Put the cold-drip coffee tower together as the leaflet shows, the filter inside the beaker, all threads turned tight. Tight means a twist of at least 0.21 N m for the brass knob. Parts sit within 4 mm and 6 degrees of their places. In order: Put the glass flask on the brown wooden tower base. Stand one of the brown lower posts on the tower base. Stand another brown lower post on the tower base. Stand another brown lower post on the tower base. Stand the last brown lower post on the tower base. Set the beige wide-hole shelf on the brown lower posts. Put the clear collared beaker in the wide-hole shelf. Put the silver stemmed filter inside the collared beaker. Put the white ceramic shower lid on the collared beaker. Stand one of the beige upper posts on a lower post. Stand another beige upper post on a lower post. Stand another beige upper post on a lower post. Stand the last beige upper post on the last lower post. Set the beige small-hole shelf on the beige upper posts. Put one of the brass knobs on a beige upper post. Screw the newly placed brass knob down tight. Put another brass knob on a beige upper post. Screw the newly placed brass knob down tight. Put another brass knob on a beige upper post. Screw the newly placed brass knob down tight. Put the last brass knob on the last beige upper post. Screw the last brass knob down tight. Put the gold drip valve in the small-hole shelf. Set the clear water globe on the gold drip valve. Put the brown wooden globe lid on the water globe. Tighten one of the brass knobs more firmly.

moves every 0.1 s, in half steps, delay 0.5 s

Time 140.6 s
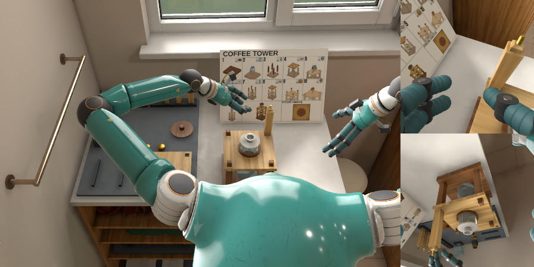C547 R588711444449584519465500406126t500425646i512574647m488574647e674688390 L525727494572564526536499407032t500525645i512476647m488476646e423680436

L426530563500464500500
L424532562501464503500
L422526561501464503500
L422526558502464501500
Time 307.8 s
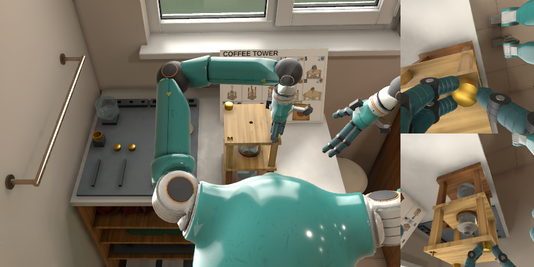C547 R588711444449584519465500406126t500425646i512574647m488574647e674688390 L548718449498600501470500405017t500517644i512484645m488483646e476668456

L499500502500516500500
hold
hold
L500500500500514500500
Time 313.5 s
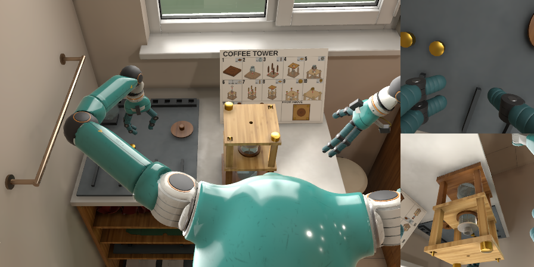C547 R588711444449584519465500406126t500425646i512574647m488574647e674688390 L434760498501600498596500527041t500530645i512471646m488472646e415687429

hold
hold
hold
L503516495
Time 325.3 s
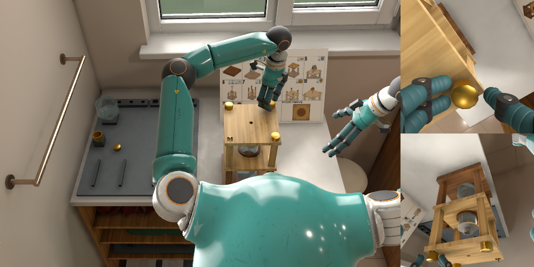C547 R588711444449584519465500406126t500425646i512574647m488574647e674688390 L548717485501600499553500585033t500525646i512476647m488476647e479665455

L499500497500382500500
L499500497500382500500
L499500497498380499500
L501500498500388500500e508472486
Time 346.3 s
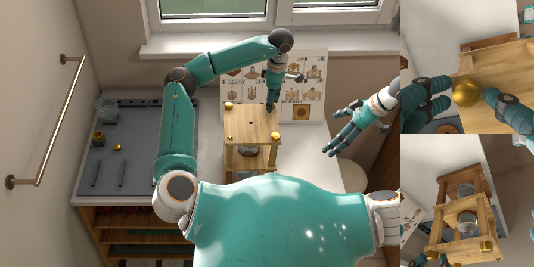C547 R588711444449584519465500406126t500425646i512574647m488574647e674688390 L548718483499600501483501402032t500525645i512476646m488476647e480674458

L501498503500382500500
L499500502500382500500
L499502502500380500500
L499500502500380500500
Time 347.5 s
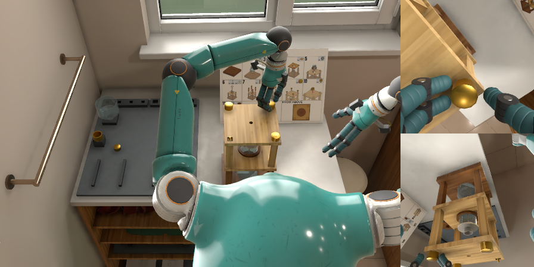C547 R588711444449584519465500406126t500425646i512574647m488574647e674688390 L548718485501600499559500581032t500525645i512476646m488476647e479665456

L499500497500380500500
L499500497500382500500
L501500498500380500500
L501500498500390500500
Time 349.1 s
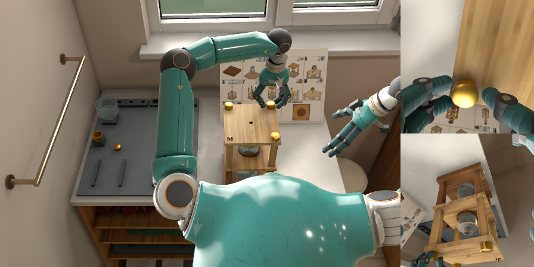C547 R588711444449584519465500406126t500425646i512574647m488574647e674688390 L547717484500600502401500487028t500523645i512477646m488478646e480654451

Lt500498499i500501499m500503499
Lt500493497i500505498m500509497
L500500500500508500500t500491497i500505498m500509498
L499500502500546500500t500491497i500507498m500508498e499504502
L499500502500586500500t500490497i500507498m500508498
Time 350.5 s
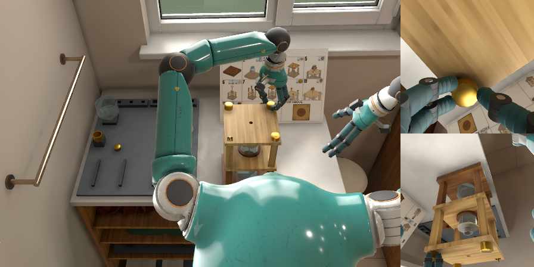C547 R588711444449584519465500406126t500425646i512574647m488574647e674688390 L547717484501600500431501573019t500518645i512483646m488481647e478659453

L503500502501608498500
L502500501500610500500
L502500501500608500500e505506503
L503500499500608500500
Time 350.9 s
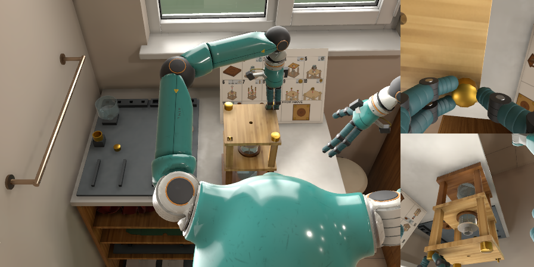C547 R588711444449584519465500406126t500425646i512574647m488574647e674688390 L547717485501600499506501600019t500518645i512483646m488481647e479664455

L503500499501610498500
L501500498501610498500
L501500498500602500500
L501500498500564500500
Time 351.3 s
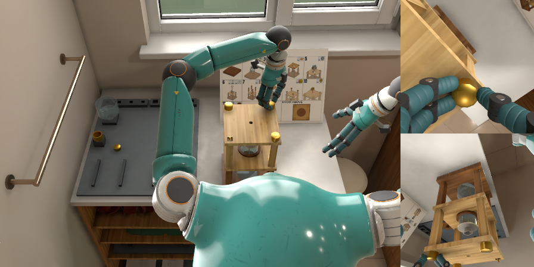C547 R588711444449584519465500406126t500425646i512574647m488574647e674688390 L548717485500600498577501564018t500518645i512483646m488481647e480668456

L502500501500522500500
hold
L500500500
Lt500484493i500512496m500515495
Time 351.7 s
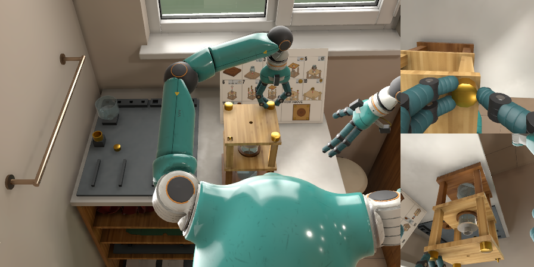C547 R588711444449584519465500406126t500425646i512574647m488574647e674688390 L548717484500600499599500488018t500518645i512483646m488481647e480670457

Lt500474486i500520491m500523490
L499500502500502500500t500470484i500523490m500526489
L500500500500512500500t500470483i500524489m500526488
L500500500500528500500
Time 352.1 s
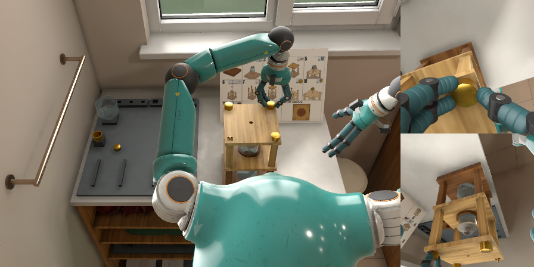C547 R588711444449584519465500406126t500425646i512574647m488574647e674688390 L549717484499600499592500461018t500518645i512483646m488481647e481671457

L500500500501560498500i500523490m500526488
L501500498501588498500
L499500497500584500500
L498500499500566500500
L500500500500552500500
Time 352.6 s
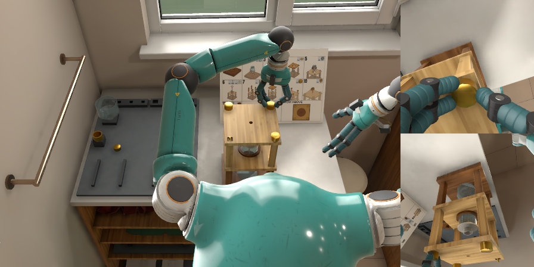C547 R588711444449584519465500406126t500425646i512574647m488574647e674688390 L549718484499600499591500458017t500517644i512484646m488482646e481671457

L500500500500544500500
L498500499500538500500
L497500501500534500500
L499500502500530500500
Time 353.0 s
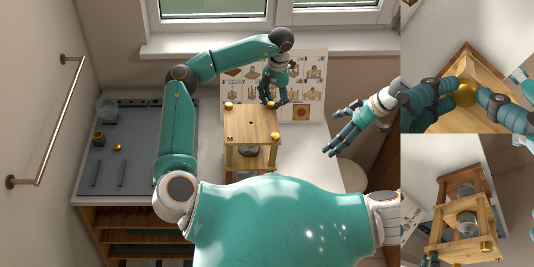C547 R588711444449584519465500406126t500425646i512574647m488574647e674688390 L549718484499600500557500418017t500517644i512484646m488482646e481672458

L499502502500526500500
L500504500502524501500
L500512500500520500500t500478488m500522490
L500512500500512500500
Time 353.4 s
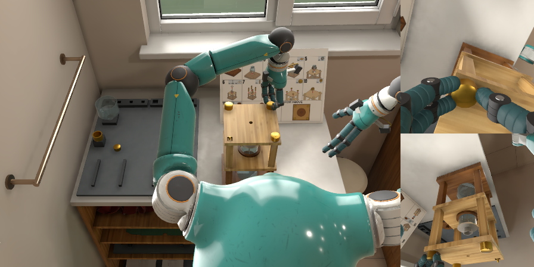C547 R588711444449584519465500406126t500425646i512574647m488574647e674688390 L549718483499600500526500403017t500517644i512485646m488482646e481673458

Lt500477487m500523490
hold
hold
Lt500480489i500518491m500520491
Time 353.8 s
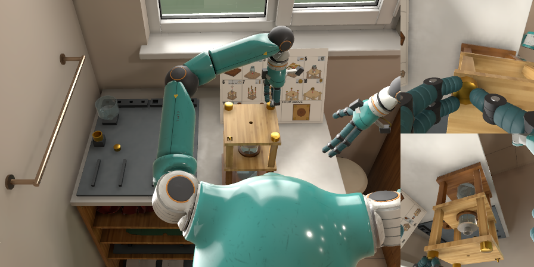C547 R588711444449584519465500406126t500425646i512574647m488574647e674688390 L548716483499600501507501400008t500511641i512487645m488485645e481673458

Lt500493497i500507496m500509496
Lt500508502i500493500m500496500
Lt500514504i500489501m500491501
Lt500517505i500487502m500489502
Lt500516504i500491502m500489502
Lt500507502i500497501m500495501
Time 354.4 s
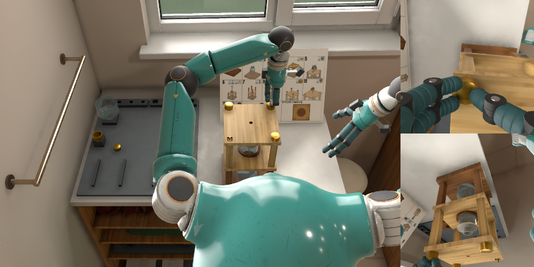C547 R588711444449584519465500406126t500425646i512574647m488574647e674688390 L548716483499600501502501400008t500511642i512487645m488485645e480673458

L500498500t500500499m500499500
Lt500497499m500502500
hold
Lt500498500
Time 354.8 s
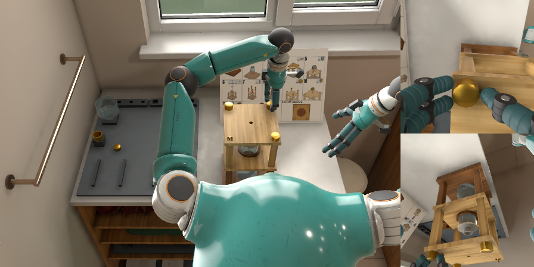C547 R588711444449584519465500406126t500425646i512574647m488574647e674688390 L548718483499600501501501400031t500525645i512477646m488477646e480674458

hold
L500500500500482500500
L500500500500452500500
L499500502500430500500
L501500503500424500500
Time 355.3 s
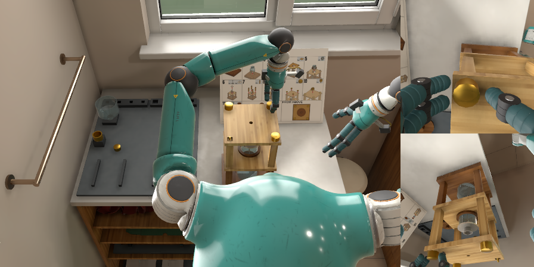C547 R588711444449584519465500406126t500425646i512574647m488574647e674688390 L548718484499600501501501400034t500527645i512475647m488475647e480674458

L501500503500440500500
L500502500498472499500
hold
L500502500500500500500
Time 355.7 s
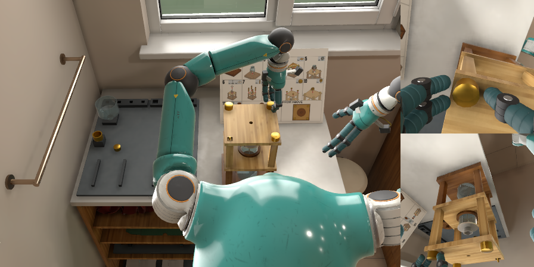C547 R588711444449584519465500406126t500425646i512574647m488574647e674688390 L548718484499600501525501403033t500526645i512475647m488475647e480674458

L500500500
L501500498t500498499i500502499m500502499
Lt500492498i500507498m500507498
L501502498t500495500i500505500m500505500
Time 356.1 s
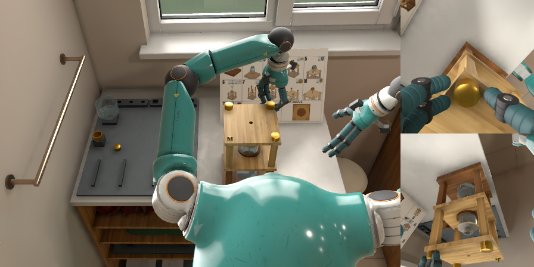C547 R588711444449584519465500406126t500425646i512574647m488574647e674688390 L548718484499600500556500417033t500526645i512475647m488475647e480673458

hold
Lt500503501i500503501m500498501
Li500504500
Li500505500
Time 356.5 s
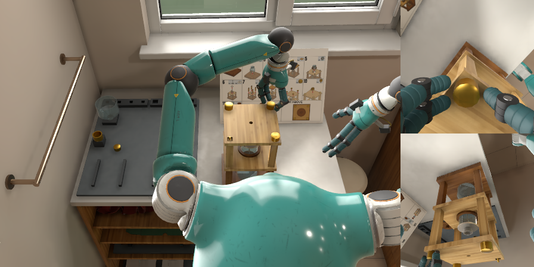C547 R588711444449584519465500406126t500425646i512574647m488574647e674688390 L548718484499600500556501417031t500525645i512476646m488476646e480673458

Lt500498499i500502499m500502499
Lt500485495i500510496m500512496
Lt500473488i500519491m500521492
Lt500472486i500522490m500522491
Lt500480491i500517493m500516494
L500498500500506500500
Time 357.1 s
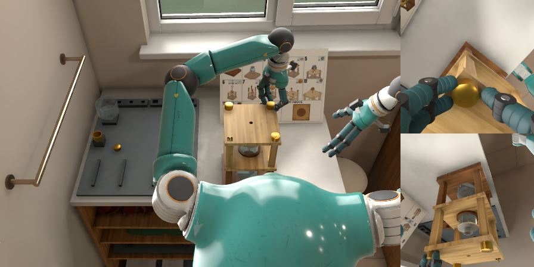C547 R588711444449584519465500406126t500425646i512574647m488574647e674688390 L548718484499600500556501417026t500523645i512482647m488478647e480673458

L500498500500518500500t500481492i500516494
L500500500500526500500e501494498
L500500500500530500500
L498498499500528500500t500478490i500518493m500519493
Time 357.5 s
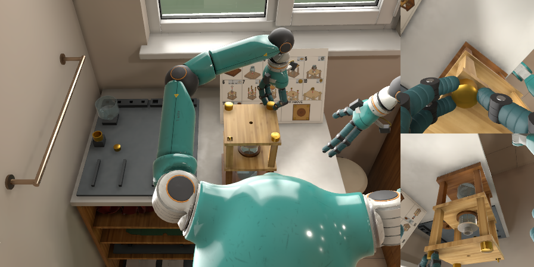C547 R588711444449584519465500406126t500425646i512574647m488574647e674688390 L549718484499600500556501417018t500518644i512484645m488482645e480673458

L498500499500524500500t500475487i500520491m500521491
L498500499500520500500t500472485i500522490m500523490
L498500499500516500500
L500500500500512500500
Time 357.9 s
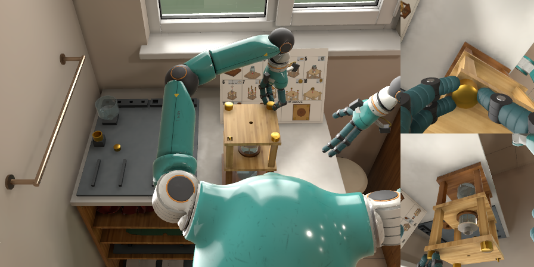C547 R588711444449584519465500406126t500425646i512574647m488574647e674688390 L549718484499600500544501410017t500518644i512485645m488482645e481672458

hold
hold
Lt500478490i500515493m500518493
L498498499t500492497i500505498m500506498
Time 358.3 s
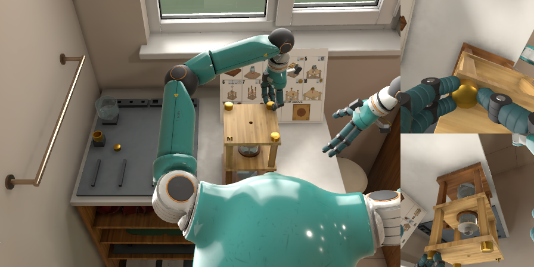C547 R588711444449584519465500406126t500425646i512574647m488574647e674688390 L549718483499600501529501404017t500518644i512485645m488482645e480673458

Lt500501500i500499500m500499500
Lt500502500i500498500m500498500
Lt500503500i500497500m500498500
Lt500504500i500497500m500497500
Lt500506500i500492500m500495500
Lt500504501i500491501m500497501
Lt500503501i500493501
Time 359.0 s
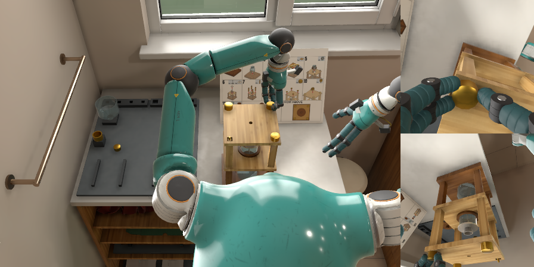C547 R589711444449584519465500406126t500425646i512574647m488574647e674688390 L549718483499600501525501403020t500519644i512484646m488480646e480673458

Li500497500m500499500
hold
hold
L500478500
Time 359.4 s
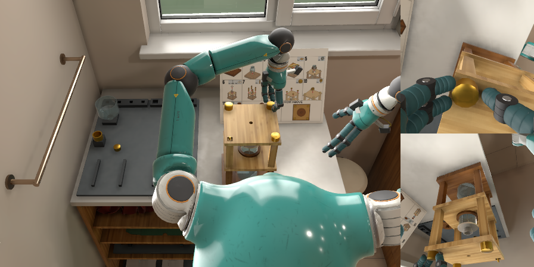C547 R588711444449584519465500406126t500425646i512574647m488574647e674688390 L548718483499600501525501403030t500524644i512479646m488476646e480673458

L497460501500496500500
L482462508498480499500
L462478517498462499500t500504500i500497500m500496500
L440492527497454501500
L424502534497454501500
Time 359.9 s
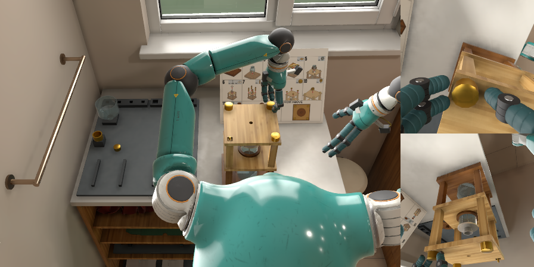C547 R588711444449584519465500406126t500425646i512574647m488574647e674688390 L548718483499600501525501403035t500526645i512474646m488475646e480673458

L412510539498454499500
L403514538498456499500
L399522538497458501500
L399528538497460501500
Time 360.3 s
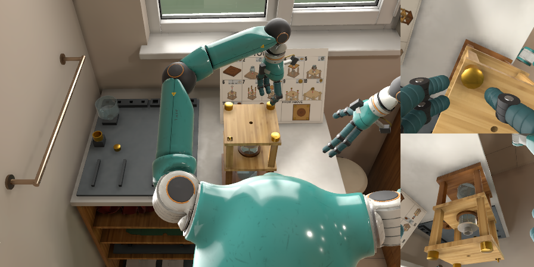C547 R589711444449584519465500406126t500425646i512574647m488574647e674688390 L544711485499600500539500408036t500527645i512474646m488474646e478669457

L400534536499460502500
L402536533499462502500
L403542527500462500500
L403546522500462500500
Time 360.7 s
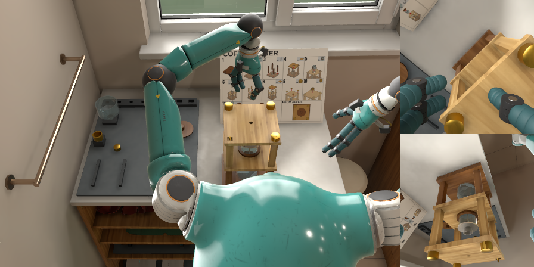C547 R588711444449584519465500406126t500425646i512574647m488574647e674688390 L526712493500600498568498427042t500530645i512471646m488471646e464671456

L401548518499464502500
L403550515499464502500e446514473
L402554512499464502500
L404554509501466503500
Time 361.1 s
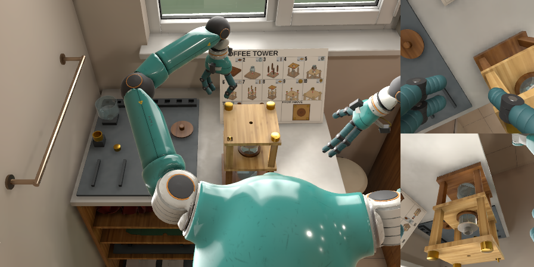C547 R588711444449584519465500406126t500425646i512574647m488574647e674688390 L503719500501600497587498450042t500530645i512471646m488471646e449675452

L405554504502466501500
L404554501500466500500
L402552500500468500500
L402552500501470503500
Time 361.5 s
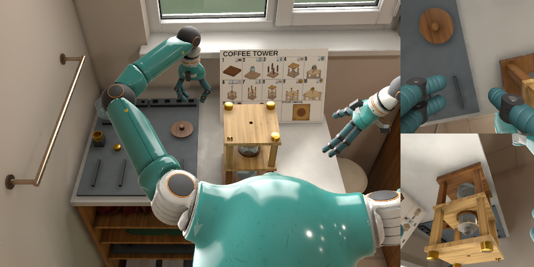C547 R588711444449584519465500406126t500425646i512574647m488574647e674688390 L482730504501600496597498477042t500530645i512471646m488471646e436679447

L401552499501470503500
L403550499502470501500
L402550500502468501500
L402550500502468501500
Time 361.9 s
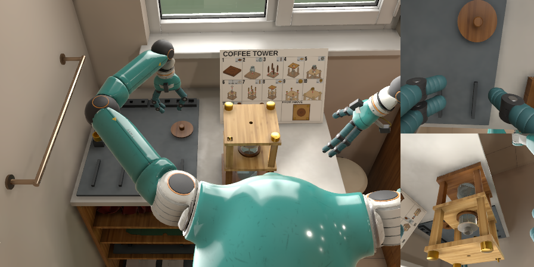C547 R588711444449584519465500406126t500425646i512574647m488574647e674688390 L461742504501600496600499503042t500530645i512471646m488471646e426684440

L401550499502468501500
L403550499502468501500
L412550499502466501500
L427548499501466503500
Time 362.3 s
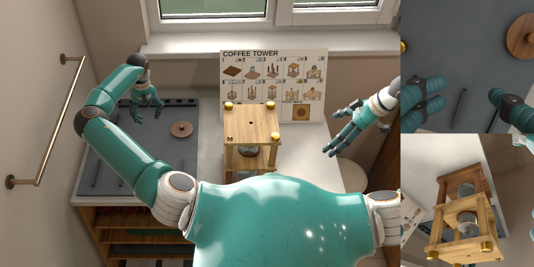C547 R588711444449584519465500406126t500425646i512574647m488574647e674688390 L439753504501600497597500525042t500530645i512471646m488471646e419688434

L445544498502468504500
L469538498503472502500
L485524498502482501500
L496508500
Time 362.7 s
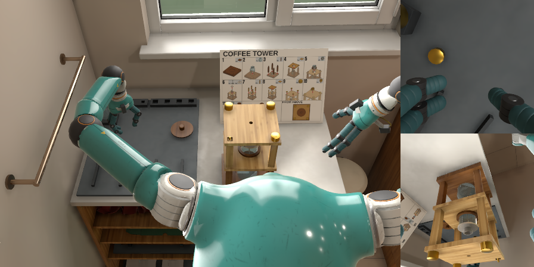C547 R588711444449584519465500406126t500425646i512574647m488574647e674688390 L417764503501600498588500548042t500530645i512471646m488471646e416692431

hold
hold
L505516496e498496499
L508532491t500496500i500503500m500504500e498502496
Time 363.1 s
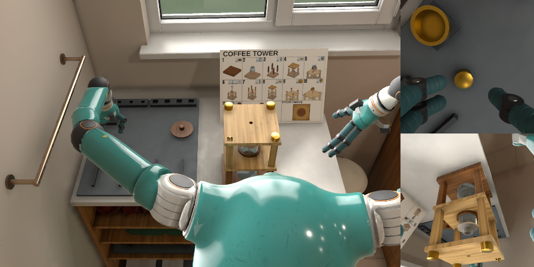C547 R588711444449584519465500406126t500425646i512574647m488574647e674688390 L405774502500600500574500568042t500530645i512471646m488471646e416698431

L511542490t500498500i500501500m500501500
L509540493t500494499i500504500m500505500
L506540494t500499500i500500501m500501500
L502532497500498500500t500495499i500504500m500504500
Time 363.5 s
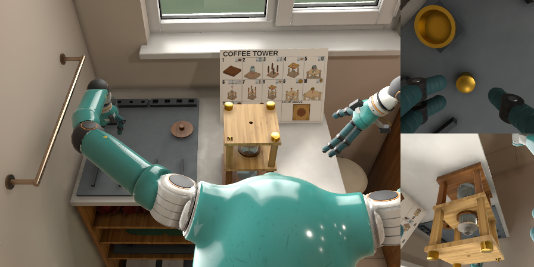C547 R588711444449584519465500406126t500425646i512574647m488574647e674688390 L404775502500600500572500570042t500530645i512471646m488471646e416698431

L500518500t500500501i500501500m500501500
L500506500t500497499i500503499m500503499
Lt500502501i500500501m500499500
Lt500497500i500503500m500503500
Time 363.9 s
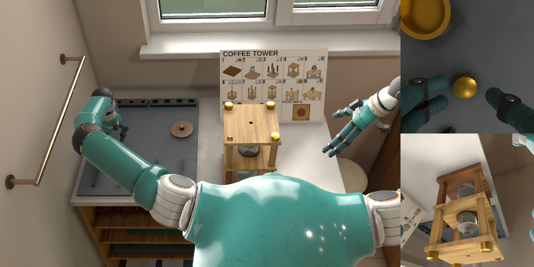C547 R588711444449584519465500406126t500425646i512574647m488574647e674688390 L406784500500600500572500570035t500526645i512474646m488474646e416700431

Lt500497501i500504501m500503501
Li500505500
Lt500496500i500505500m500504500
Lt500495500i500506500m500505500
Lt500495500i500506500m500505500
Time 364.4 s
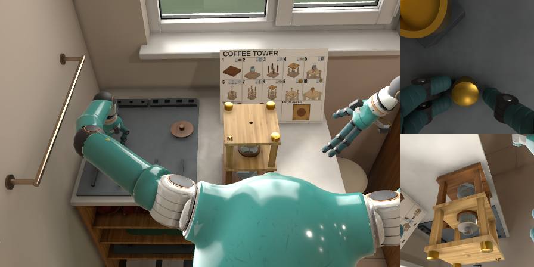C547 R588711444449584519465500406126t500425646i512574647m488574647e674688390 L407787500500600500571500570032t500525645i512475647m488476646e416702431

Lt500501500i500500499m500505500
Lt500497499i500504499m500501500
Lt500491497i500507497m500504498
Lt500486495i500511497m500507497
Lt500489496i500509497m500506497
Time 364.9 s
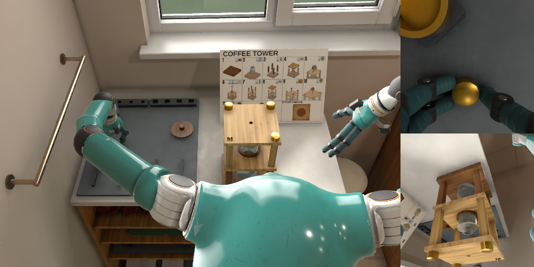C547 R588711444449584519465500406126t500425646i512574647m488574647e674688390 L407787500500600500571500570022t500520646i512481647m488481646e416702431

Lm500506498
hold
hold
L500480500
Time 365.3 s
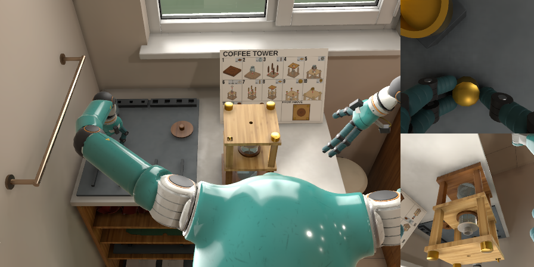C547 R588711444449584519465500406126t500425646i512574647m488574647e674688390 L406787500500600500571500570021t500520646i512481647m488482647e416702431

L503458499500498500500
L514442496498484499500
L533438491496468500500i500510497m500507498
L553436485496460500500t500489496i500511497m500508498
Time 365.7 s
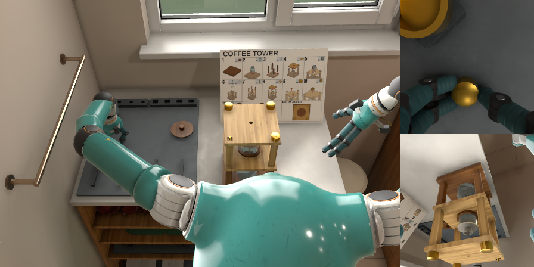C547 R588711444449584519465500406126t500425646i512574647m488574647e674688390 L407787500500600500571500570019t500518645i512482647m488483646e416702431

L569436481496460500500t500487495i500512496m500509497
L581438476496460500500
L585442474496462500500
L586444472496464500500
